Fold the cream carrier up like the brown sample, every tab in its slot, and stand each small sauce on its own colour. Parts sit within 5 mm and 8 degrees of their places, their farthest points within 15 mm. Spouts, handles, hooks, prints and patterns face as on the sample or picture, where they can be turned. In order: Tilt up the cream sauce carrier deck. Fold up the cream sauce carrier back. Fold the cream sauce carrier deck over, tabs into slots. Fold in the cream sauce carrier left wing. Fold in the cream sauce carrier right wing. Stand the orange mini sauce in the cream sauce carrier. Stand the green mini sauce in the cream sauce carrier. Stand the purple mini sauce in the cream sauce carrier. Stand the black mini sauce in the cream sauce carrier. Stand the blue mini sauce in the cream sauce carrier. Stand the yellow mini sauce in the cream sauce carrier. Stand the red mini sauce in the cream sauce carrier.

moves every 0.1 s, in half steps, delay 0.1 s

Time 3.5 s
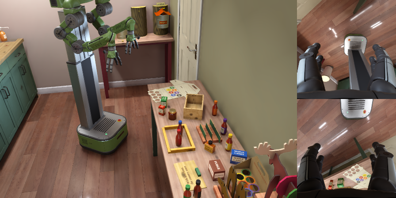C531 R421708724500600500545500589126t518426647i518574647m482574647r482426647e351668745 L455701801500600500455500411126t518574647i518426647m482426647r482574647e392664836

R498500500 L498500500
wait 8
R500498502500498500500 L500498500500498500500t500499500i500501500m500501500r500499500
R502500500500492500500t500506500i500494500m500494500r500506500 L498500498500492500500t500494500i500506500m500506500r500494500
R506502499500482502500t500512500i500489500m500489500r500511500e512502497 L498502496500482498500t500488500i500512500m500512500r500488500
R516504495502464504500t500511500i500489500m500489500r500511500 L497504488500464496500t500489500i500512500m500512500r500488500
R525504494501446506500t500509499i500490499m500490499r500510499e535496489 L498504482498446496500t500491500i500511500m500511500r500489500e504510500
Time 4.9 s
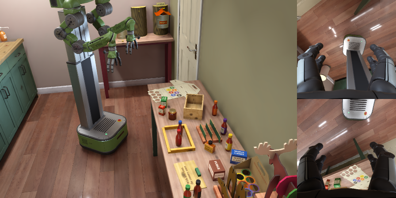C531 R423708724499600500535500594114t518435647i518565647m482565647r482435647e352668745 L455701800501600500465500406114t518565647i518435647m482435647r482565647e392665836

R529506490503434508500t500506500i500489500m500489500r500511500 L498506478496432496500t500494500i500511500m500511500r500489500
R531508491503426508500t500505500i500489500m500489500r500511500e545492488 L496510476496424496500t500495500i500511500m500511500r500489500e504512498
R533508491505422508500t500505500i500488500m500488500r500512500 L496508474497422494500t500495500i500511500m500511500r500489500
R533508491507422507500t500507500i500489500m500489500r500511500e547492488 L496508474497422494500t500493500i500511497m500511497r500489497e504512498
R531508491509424507500t500508500i500489500m500489500r500511500 L496508474495422493500t500492500i500511493m500511493r500489493
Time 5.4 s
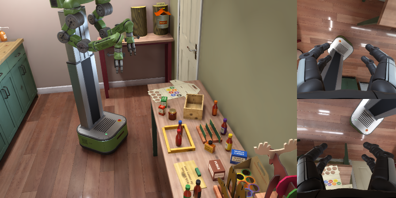C531 R431710721490599501471496596087t518445647i518549647m482549647r482451647e364666742 L455703793506600500530498405087t518555647i518452647m482452647r482548647e394669836

R531508491509422507500t500508500i500488500m500488500r500512500 L494508473492420495500t500491500i500512487m500512487r500488487
R533506491511422507500t500509500i500488500m500488500r500512500e547488488 L496506474492420495500t500491497i500512487m500512487r500488487e507516495
R533506491511424507500t500509500i500488500m500488500r500512500 L496508474492422495500t500491493i500511491m500511491r500489491
R533508491513424507500t500509500i500488500m500488500r500512500 L496508474490422495500t500492490i500510496m500510496r500490496
R531508491515424507500t500511500i500488500m500488500r500512500 L496508476491422493500t500490487i500509498m500509498r500491498
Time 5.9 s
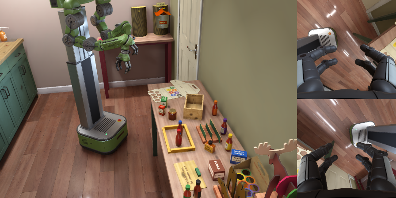C531 R440713719481598501416483551057t518459647i518532647m482532647r482468647e377662738 L454705786511599500586491450053t518540642i518471632m482471632r482529632e396674835

R531508491518424506500t500512500i500487500m500487500r500513500 L496508476490422495500t500489490i500512499m500512499r500488499e507514493
R533506491518424506500t500512500i500494500m500494500r500506500 L494508473488422495500t500491495i500505500m500505500r500495500e505504494
R533506491520424506500t500512500i500494500m500494500r500506500 L494508473486422495500t500493498i500505500m500505500r500495500e503500494
R531508491522426506500t500513500e551484486 L496508474486422495500t500495499i500504500m500504500r500496500e502498496
R531508489522426506500t500507498i500487496m500487496r500513496e551492486 L496508476484422495500t500495500e505502494
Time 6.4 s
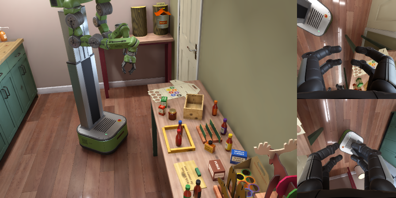C531 R449715716472596502406473480025t518477647i518518647m482518647r482482647e390654735 L454708778516599500596484521028t518526631i518482631m482482631r482518631e398678833

R531508491524426506500t500502500i500498500m500498500r500502500e551496488 L496508476484422495500t500493500i500502500m500502500r500498500e502504498
R533506491526426506500t500503499i500496499m500496499r500504499 L496508474484422495500t500494500
R533506491526426506500t500512497i500488495m500488495r500512495 L494506473482422494500t500494500
R533508491528426506500t500502501i500503501m500503501r500497501 L496508474482422494500t500499499i500502499m500502499r500498499
R531508491528428504500t500498501 L496508474482424494500t500498498i500506497m500506497r500494497
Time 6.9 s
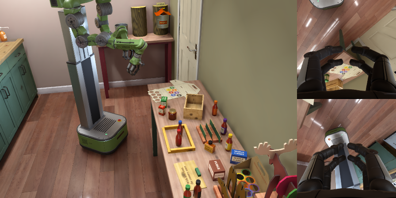C531 R458718713463593503444480420002t518489645i518507643m482507644r482493644e405650731 L453710771522598499556488582017t518517631i518484631m482484631r482516631e400680830

R529506492528436504500 L496506476482430496500t500499500i500500501m500500501r500500501
R525504494524444504500 L496504482482440496500i500498501m500498501r500502501
R516502495518460502500e525528494 L495502488488458497500e503508494
R508502497512476501500 L497502494492474497500
L496500498496486500500
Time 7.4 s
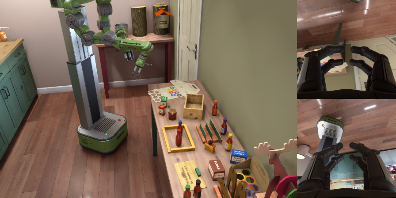C531 R465720711458591503491499400015t518484646i518515647m482515647r482485647e417648729 L453712766526597499506499600015t518516630i518485631m482485631r482515631e402685827

R500496500500496498500
hold
hold
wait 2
R496496502
L496498502
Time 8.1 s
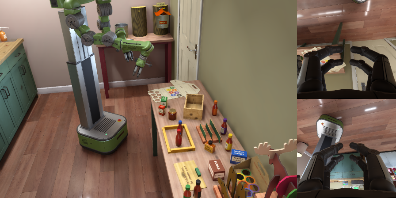C531 R465720711458591502494500400015t518484646i518515647m482515647r482485647e418649728 L453712766526597499502500600015t518516630i518484631m482484631r482516631e402685826

hold
hold
hold
hold
B503496502
B509490507
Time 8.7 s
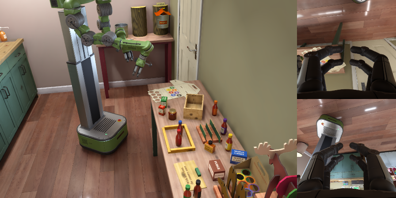C531 R465719711458591502494500400015t518484646i518515647m482515647r482485647e418649728 L453712766526597499503500600015t518516630i518484631m482484631r482516631e402685826

B516482512
B522475517
B528469521
B533463524
B537459527
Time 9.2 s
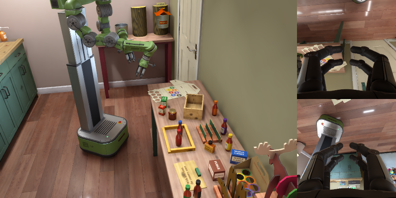C531 R473719703458591500499500400015t518484646i518515647m482515647r482485647e425649718 L458712757526597500498500600015t518516630i518484631m482484631r482516631e404685815

R498500500 B541455530
B544453533
B546450534
B546450535
B547449535
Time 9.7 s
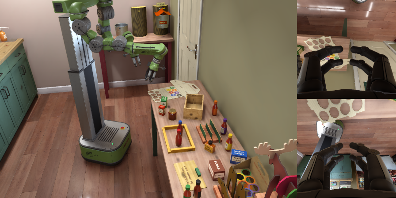C531 R493719685458591495510500401015t518484646i518515647m482515647r482485647e444649694 L472712737526597503486500599015t518516630i518484631m482484631r482516631e412685788

B546451534
B543453532
B540456529
B536460527
B532465524
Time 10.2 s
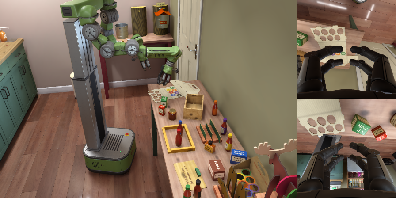C531 R519720667459591490524500403015t518484646i518515647m482515647r482485647e470649669 L491712715525597507473500596015t518516630i518484631m482484631r482516631e425685757

B526470520
B520477515
B514484511
B508491506
hold
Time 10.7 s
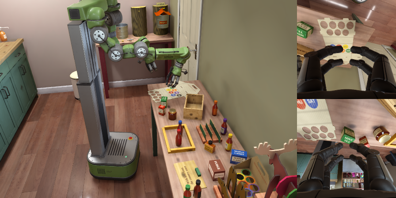C531 R531720660460591488529500404015t518484646i518515647m482515647r482485647e480649661 L500712707524597509467500594015t518516630i518484631m482484631r482516631e431685747

hold
hold
hold
hold
hold
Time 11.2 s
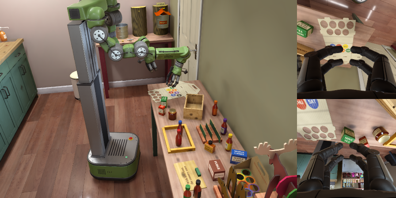C531 R531719661460591487530500404015t518484646i518515647m482515647r482485647e481649660 L500712708524597508467500594015t518516630i518484631m482484631r482516631e431685746

hold
hold
hold
R496498502
R498506500e504508500 L498508502e502508498
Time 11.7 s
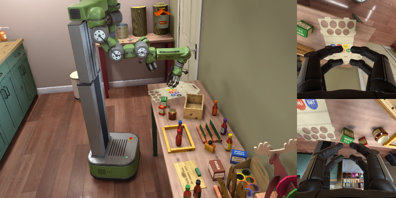C531 R532720660460591488530500404015t518484646i518515647m482515647r482485647e481649660 L501712707524597508467500594015t518516630i518484631m482484631r482516631e431685746

R498522500e504524500 L500524500e502524498
R498540500e502538500 L500538498e502538498
R498548500e502546500 L498548500e500548500
R498550500e502550500 L498552500e500550500
R498546500e502548500 L498548500e502548500
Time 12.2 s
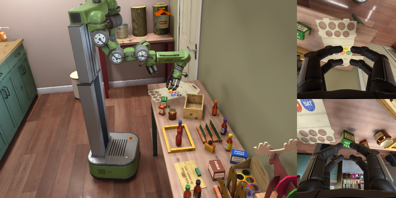C531 R532728661460591487530500404015t518484646i518515647m482515647r482485647e481656660 L501720707524597508467500594015t518516630i518484631m482484631r482516631e431692746

R496540500e502542500 L498540500e502544498
R496526500e502532500 L496526500e504534496
L498510500
R498500500 L498500500
hold
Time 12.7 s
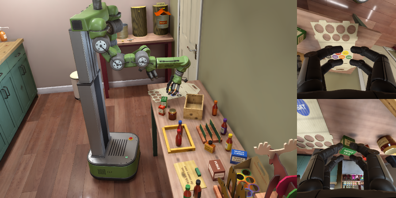C531 R532736661460591488530500404015t518484646i518515647m482515647r482485647e481666660 L501729707524597508467500594015t518516630i518484631m482484631r482516631e432702746

hold
hold
Rt500503500i500496500m500496500r500504500 L500514500
Rt500504500i500495500m500495500r500505500 L500534500
Rt500504501i500494500m500494500r500506500 L502562500
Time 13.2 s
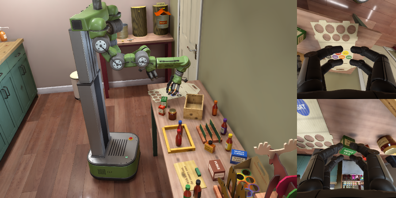C531 R532737661460591487530500404014t518485646i518515647m482515647r482485647e481666660 L501730707524597508467500594015t518516630i518484631m482484631r482516631e431702746

Rt500504501i500494500m500494500r500506500 L502588498
Rt500505500i500494500m500494500r500506500 L502598498
Rt500506500i500494500m500494500r500506500 L502594498
Rt500503499i500497499m500497499r500503499 L500570500
Rt500508497i500489495m500488495r500512495 L498544500
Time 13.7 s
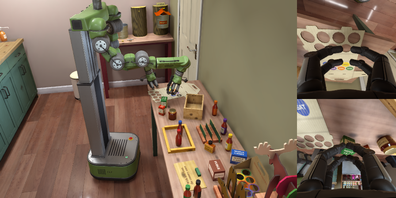C531 R532737661460591487530500404000t518492647i518507647m482507647r482493647e481666660 L502752707524597509467500594015t518516630i518484631m482484631r482516631e429710749

Rt500509496i500487494m500487494r500513494 L498522500
Rt500505498i500494497m500493497r500507497 L498508500
L498502502
Rt500503498m500494497r500506497
hold
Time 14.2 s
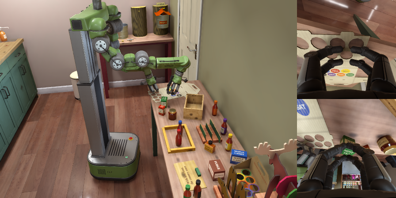C531 R532737661460591487530500404000t518494647i518506647m482506647r482494647e481666660 L502759707524597508467500594015t518516630i518484631m482484631r482516631e428712749

Ri500494498m500494497r500506497
Ri500495498 L498500500
Rm500495498r500505498 L498508500
L496516498
L498518498
Rt500503499 L496516500500502500500
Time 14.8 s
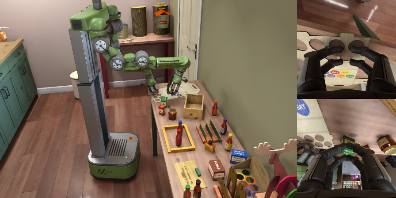C531 R532737661460591487530500404000t518493646i518506647m482506647r482494647e481666660 L502761707524597508467500594015t518516630i518484631m482484631r482516631e427712750

L488510499
L476504498
Ri500496498 L454504498
Rt500503498m500496497r500504497 L436504502
L423504503500502500500t500501502i500499502
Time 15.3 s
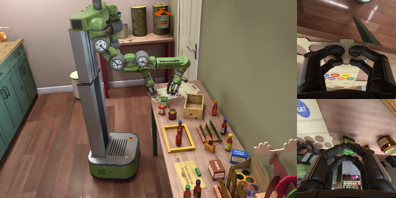C531 R532737660460591487530500404000t518493647i518506646m482506647r482494647e481666660 L495763706524597508468500595014t518515630i518485630m482484631r482516631e423712754

Rm500496498r500504498 L419502505
L421500505
L427500504502502500500
L450500502
L472498502t500499499i500500499
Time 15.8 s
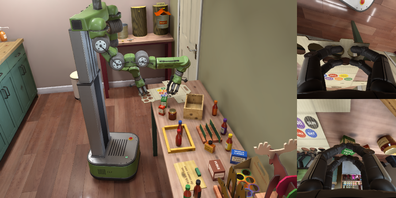C531 R532737661460591487530500404000t518493646i518506646m482506646r482494646e481666660 L476763707525596508469500595016t518516632i518484631m482484631r482516631e416711765

Rm500496498r500504498 L490488501
R498498502t500502499 L498478500
R491500511 L493476493498500498500
R484506527 L477482486499500494500
R472512550 L452496470499500490500
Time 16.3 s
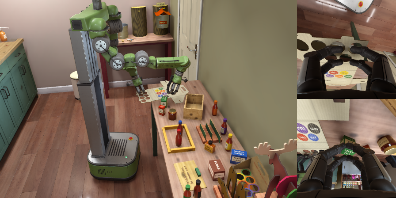C531 R531737662460591487530500404000t518493646i518505646m482506646r482494646e480667661 L473759707526596508469501595015t518515631i518484630m482484631r482516631e416710767

R459516573e471528530 L433510458497502486500
R450522592e464536539 L430522456497502486500e531506511
R445526604 L439530461497500484500
R442524607 L468550475500500482500
R443528603502498502500 L499572492506500482500
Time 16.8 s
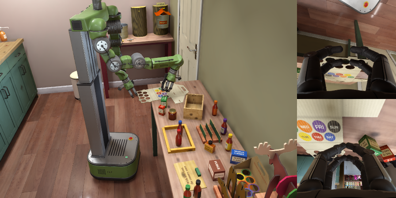C531 R519743685460591487530499405000t518492646i518505646m482506646r482494646e470675672 L458764696540592506470506595015t518515631i518484630m482484631r482516631e424712768

R452530588 L526582506512498483500
R464532567 L539580513517498485500
R479530536 L537562513517498489500
R493524511 L527542508513498493500
R498516500m500497498r500503498 L516522505506498497500
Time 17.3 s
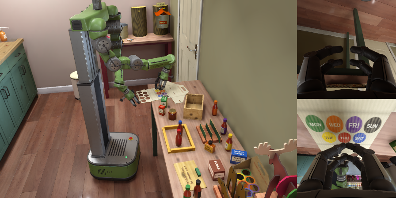C531 R510750703460591487531500405000t518492646i518505646m482506646r482494646e467681678 L465782699551584517469499595015t518515631i518484630m482484631r482516631e424714762

R498508498i500497498 L506508503
L500502500500500498500
hold
hold
hold
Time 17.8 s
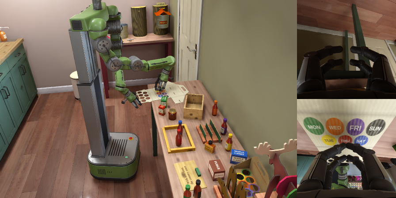C531 R510753703460591487531500405000t518493646i518506646m482506645r482493645e467682678 L468785700553583520468497595015t518515631i518484630m482484631r482516631e424715760

hold
hold
R499504492500504500500
R499508486498508500500
R499518486498508500500
R499526490
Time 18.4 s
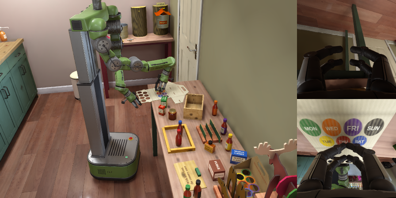C531 R510754702459591488527500404000t518493646i518506646m482506645r482493645e467683677 L468785700552583520468497595015t518515631i518484630m482484631r482516631e424715760

R499526494500502498500 L496500498498504500500
R498518498 L494502497494508499500
R496516498500500500500t501508497i500488495m500488495r500512495 L498500500492510497500
Rt501514493i500479490m500479489r500521489 L508494503492508497500
Rt501516492i500476488m500476487r500524487 L516490503496506500500
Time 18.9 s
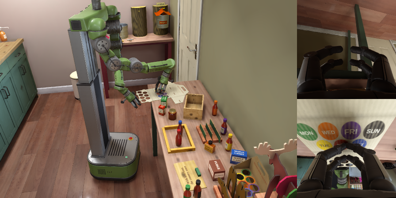C531 R510757701460591490525500403000t517494645i518505645m482505645r482495645e467685677 L467785699555583513474502597015t518515631i518484630m482484631r482516631e424714765

R496514496t501516492 L520486504498502500500
L520476504500500496500
L516466503501500490500
Ri500477488m500476487r500524487 L516460505501500486500
Rt501517492 L520456506501502484500
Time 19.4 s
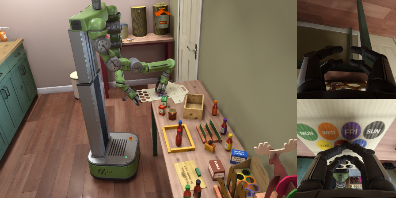C531 R510757701460591490525500403000t517494645i518504645m482505645r482495645e467685676 L472778700560579512475504597015t518515631i518484630m482484631r482516631e423713767

L524452504500502482500
L528448506500502482500
Ri500476488 L533446509502502482500
L537446509502500480500
L541448510502500480500
